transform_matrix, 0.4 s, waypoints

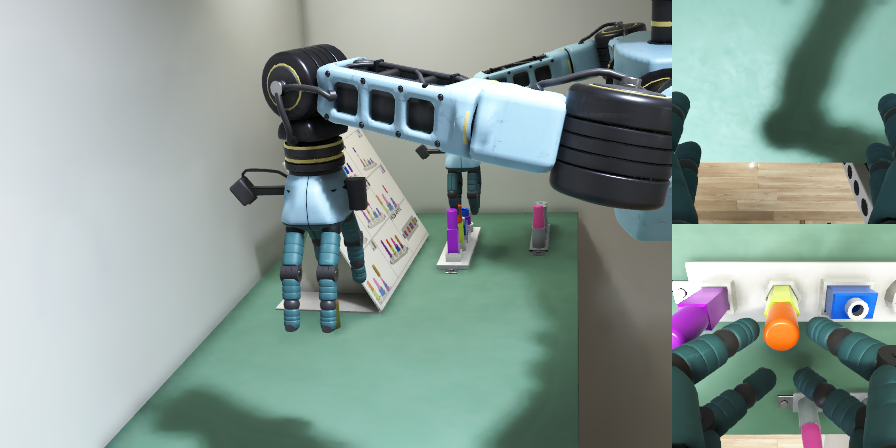R 387 -451 97, 0 -1 -100, 1 -100 1, 28, tips 18 -23 130, 19 21 131, -19 14 128, -19 -13 128. L 425 393 249, 0 0 -100, 0 -100 0, 112, tips 19 66 131, 19 -66 131, -19 -66 131, -19 66 131. Base. Camera 170 1223 582, 27 -92 -29, -96 -25 -8
right matrix: 1.000 0.012 0.002 0.387 0.012 -1.000 -0.006 -0.451 0.002 0.006 -1.000 0.097; gripper: 0.028; thumb: 0.018 -0.023 0.130; index: 0.019 0.021 0.131; middle: -0.019 0.014 0.128; ring: -0.019 -0.013 0.128
left matrix: 1.000 0.000 -0.002 0.425 0.000 -1.000 -0.001 0.393 -0.002 0.001 -1.000 0.249; gripper: 0.112; thumb: 0.019 0.066 0.131; index: 0.019 -0.066 0.131; middle: -0.019 -0.066 0.131; ring: -0.019 0.066 0.131
base: 0.000 0.000 0.000

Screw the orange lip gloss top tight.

right matrix: 0.474 0.880 0.004 0.397 0.880 -0.474 -0.001 -0.467 0.001 0.004 -1.000 0.098; gripper: 0.030; thumb: 0.018 -0.023 0.131; index: 0.019 0.023 0.131; middle: -0.019 0.022 0.131; ring: -0.019 -0.022 0.131
left matrix: 1.000 0.000 -0.002 0.424 0.000 -1.000 -0.002 0.394 -0.002 0.002 -1.000 0.249
